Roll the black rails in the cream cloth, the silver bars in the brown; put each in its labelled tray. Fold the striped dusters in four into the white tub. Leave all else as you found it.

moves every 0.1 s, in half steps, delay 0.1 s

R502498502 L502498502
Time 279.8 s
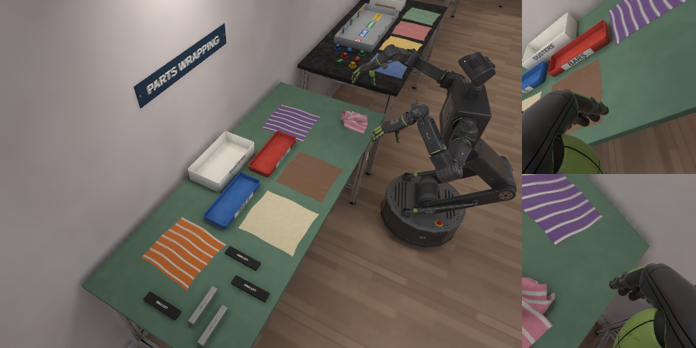C547 R645806706501600500404501527096t515488623i521606624m504606625r487607622l472604602e717791748 L652810592500600501596500473096t515512623i521394624m504394625r487393622l472396602e707805531

E491498
E469495
E437489
E405484
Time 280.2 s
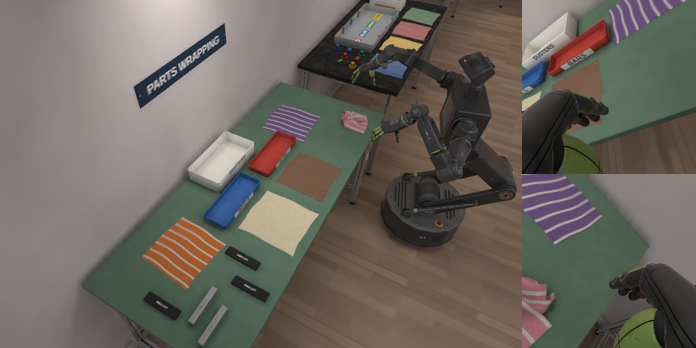C547 R644806706501600500404501527096t515488623i521606624m504606625r487607622l472604602e717791748 L652810592500600501596500473096t515512623i521394624m504394625r487393622l472396602e707805531

E378479
E363476
E359476
L503496501 E369478
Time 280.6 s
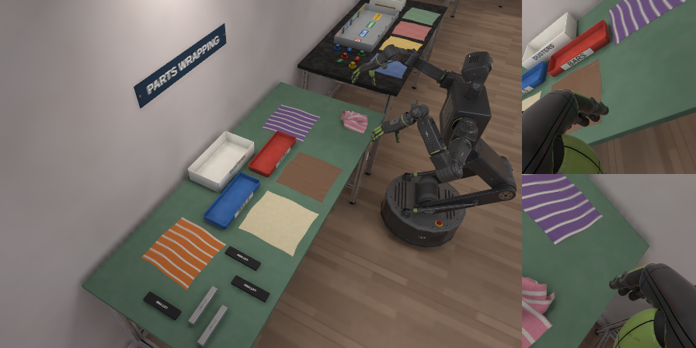C547 R644806706501600500404501527096t515488623i521606624m504606625r487607622l472604602e717791748 L652810592500600501596500473096t515512623i521394624m504394625r487393622l472396602e707805531

E391481
E423487
hold
hold
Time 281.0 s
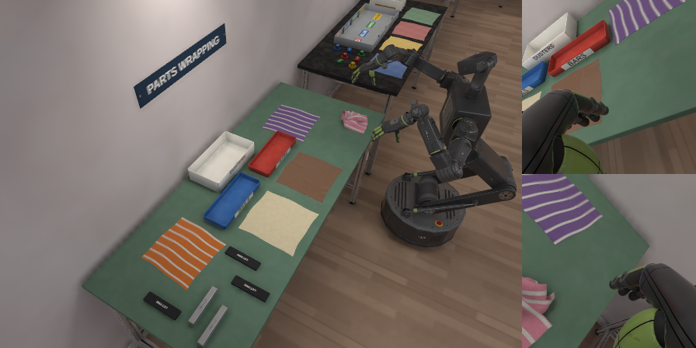C547 R644806706501600500404501527096t515488623i521606624m504606625r487607622l472604602e717791748 L652810592500600501596500473096t515512623i521394624m504394625r487393622l472396602e707805531

hold
hold
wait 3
E503499
E519499
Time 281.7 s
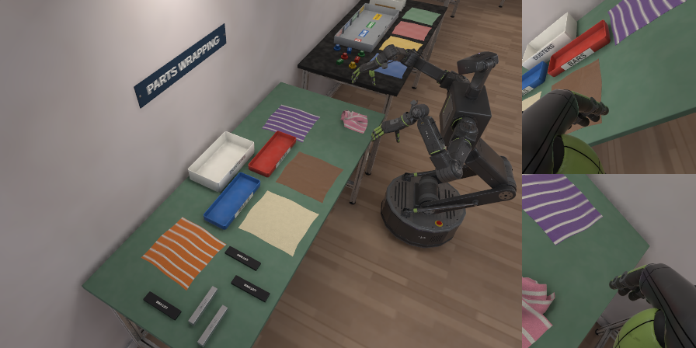C547 R644806706501600500404501527096t515488623i521606624m504606625r487607622l472604602e717791748 L652810592500600501596500473096t515512623i521394624m504394625r487393622l472396602e707805531

E545500
E576500
E605500
E629500
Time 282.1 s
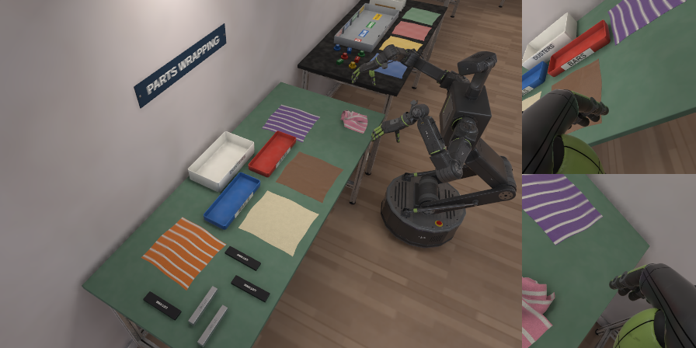C547 R644806706501600500404501527096t515488623i521606624m504606625r487607622l472604602e717791748 L652810592500600501596500473096t515512623i521394624m504394625r487393622l472396602e707805531

E647500
E657500
E658500
E651500
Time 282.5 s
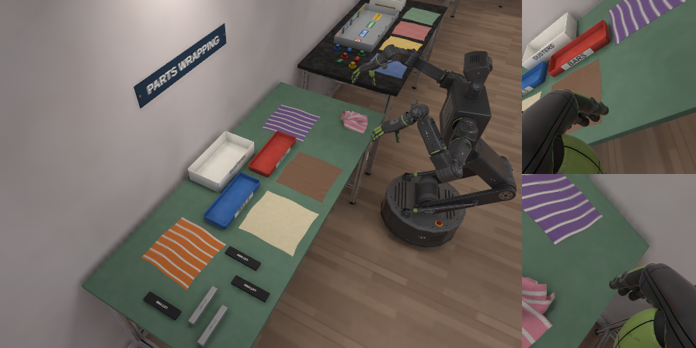C547 R644806706501600500404501527096t515488623i521606624m504606625r487607622l472604602e717791748 L652810592500600501596500473096t515512623i521394624m504394625r487393622l472396602e707805531

E636500
E613500
E585500
E552500
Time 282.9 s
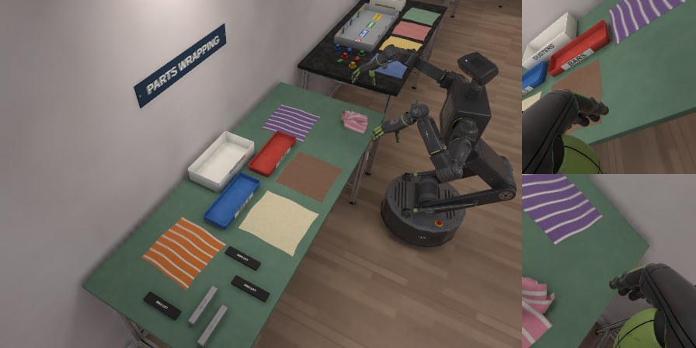C547 R644806706501600500404501527096t515488623i521606624m504606625r487607622l472604602e717791748 L652810592500600501596500473096t515512623i521394624m504394625r487393622l472396602e707805531

hold
hold
hold
hold
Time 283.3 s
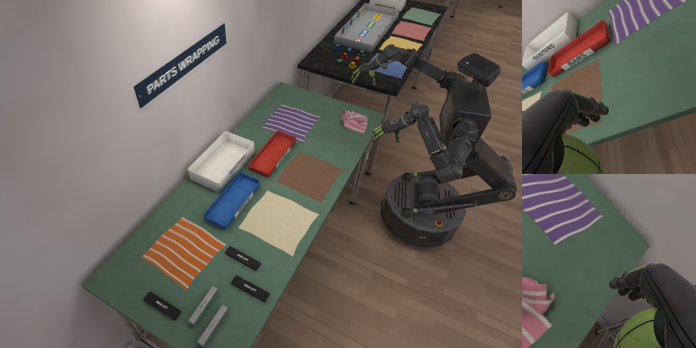C547 R644806706501600500404501527096t515488623i521606624m504606625r487607622l472604602e717791748 L652810592500600501596500473096t515512623i521394624m504394625r487393622l472396602e707805531

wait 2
E499500
E486503
E459509
E425517
E396523
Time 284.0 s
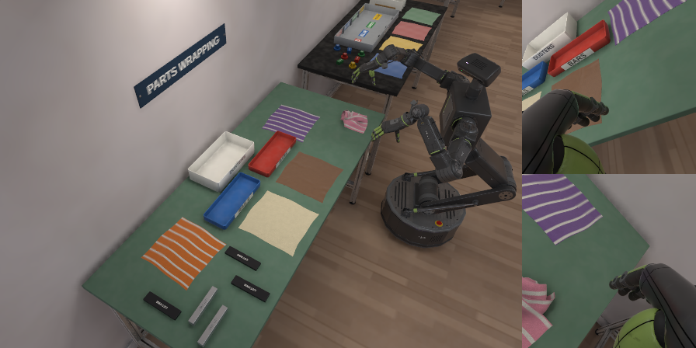C547 R644806706501600500404501527096t515488623i521606624m504606625r487607622l472604602e717791748 L652810592500600501596500473096t515512623i521394624m504394625r487393622l472396602e707805531

E379527
E380527
E397523
E430516
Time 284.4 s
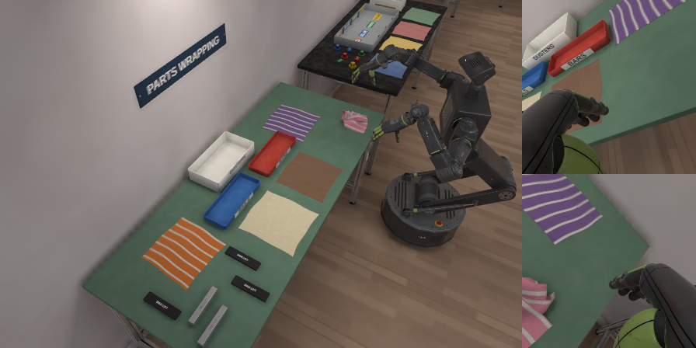C547 R644806706501600500404501527096t515488623i521606624m504606625r487607622l472604602e717791748 L652810592500600501596500473096t515512623i521394624m504394625r487393622l472396602e707805531

hold
hold
hold
hold
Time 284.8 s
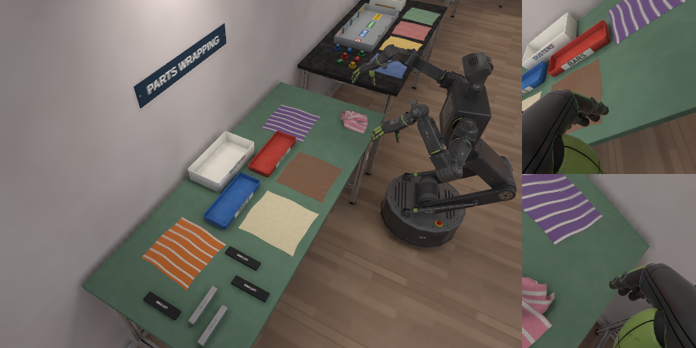C547 R644806706501600500404501527096t515488623i521606624m504606625r487607622l472604602e717791748 L652810592500600501596500473096t515512623i521394624m504394625r487393622l472396602e707805531

hold
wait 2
B500501500
B500503500
B501507499
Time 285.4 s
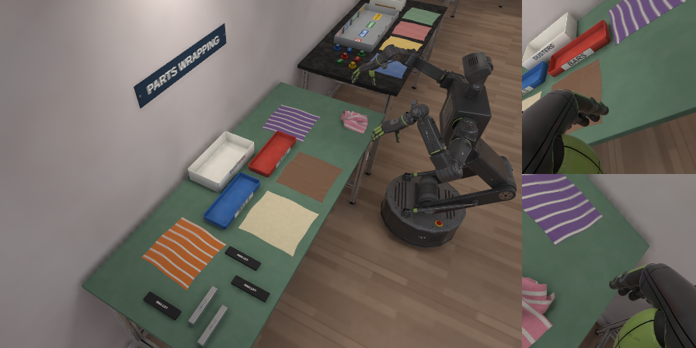C547 R644806706501600500404501527096t515488623i521606624m504606625r487607622l472604602e717791748 L652810592500600501596500473096t515512623i521394624m504394625r487393622l472396602e707805530

B502510498
R501498498 B502513498
B502517498
B503520498
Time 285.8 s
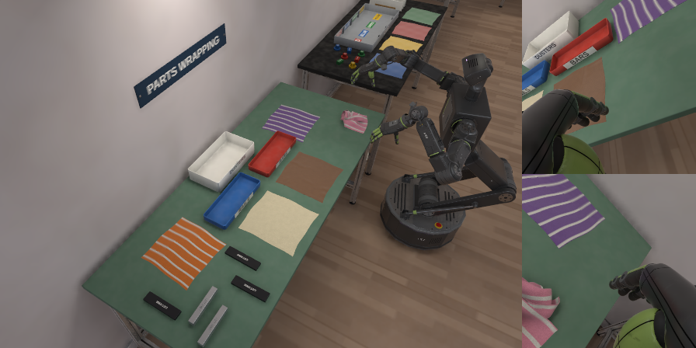C547 R643806702501600500404501527096t515488623i521606624m504606625r487607622l472604602e716791745 L649810588500600501596500473096t515512623i521394624m504394625r487393622l472396602e705805527

B503523497
B504526497
B504529496
B505532496
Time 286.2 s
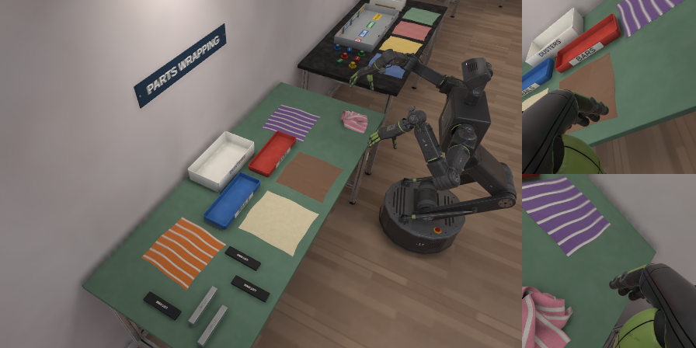C547 R639806694501600500404501528096t515488623i521606624m504606625r487607622l472604602e713791736 L645809579500600501596500472096t515512623i521394624m504394625r487393622l472396602e700805518

B505536496
B505538496
B505541495
B506543494
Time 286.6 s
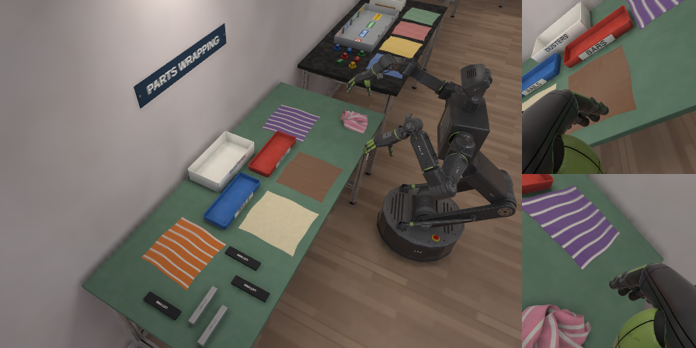C547 R633806680501600500404501530096t515488623i521606624m504606625r487607622l472604602e707791722 L637810566500600501596500470096t515512623i521394624m504394625r487393622l472396602e692805505

B507546494
B507548494
B507551494
B508553493
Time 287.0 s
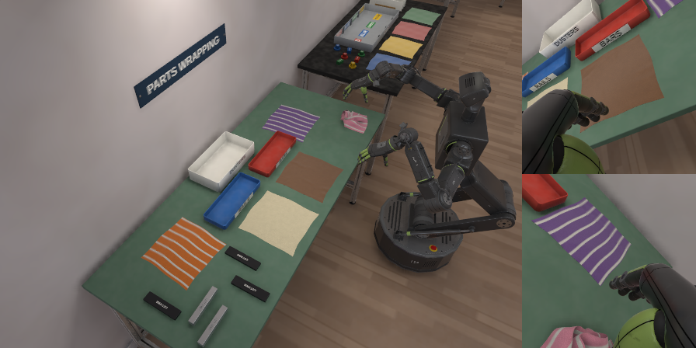C547 R625806664501600500405501531096t515488623i521606624m504606625r487607622l472604602e701791705 L627810549500600501595500469096t515512623i521394624m504394625r487393622l472396602e681805488

B508555493
B508557493
B508558493
B509560492
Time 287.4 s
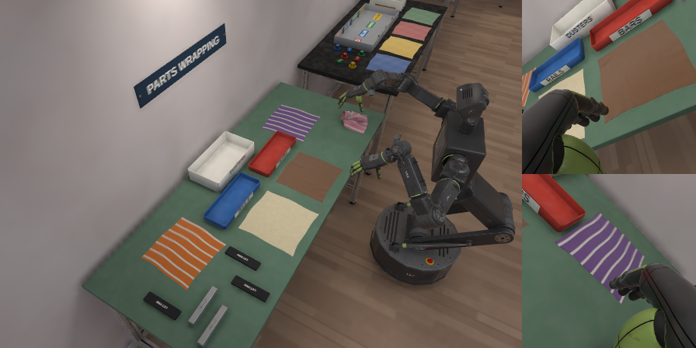C547 R615806644501600500406501533096t515488623i521606624m504606625r487607622l472604602e692791684 L615810529500600501594500467096t515512623i521394624m504394625r487393622l472396602e668805467

B509562492
B509563492
B509564492
B509566492
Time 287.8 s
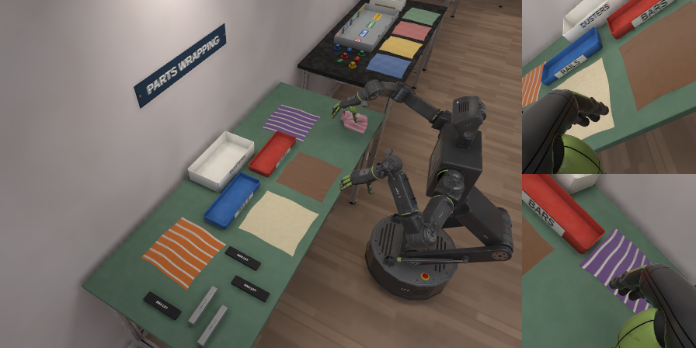C547 R604806623501600500407501536096t515488623i521606624m504606625r487607622l472604602e682791661 L601810508500600501593500464096t515512623i521394624m504394625r487393622l472396602e652805445

B510567492
B510567492
B510567492
B510568491
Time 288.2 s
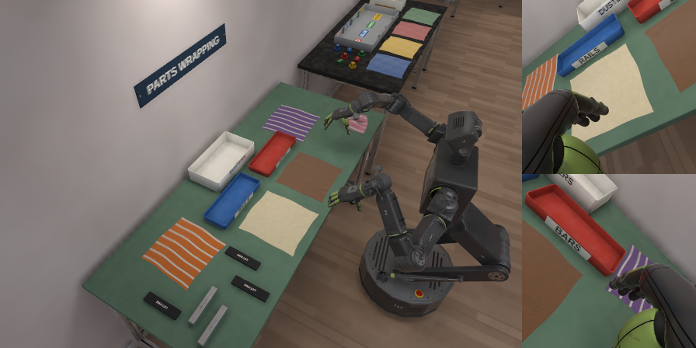C547 R591806600501600500408501538096t515488623i521606624m504606625r487607622l472604602e670791636 L585810485500600501593500462096t515512623i521394624m504394625r487393622l472396602e635805421

B510569491
B510568492
B510568492
B509568491
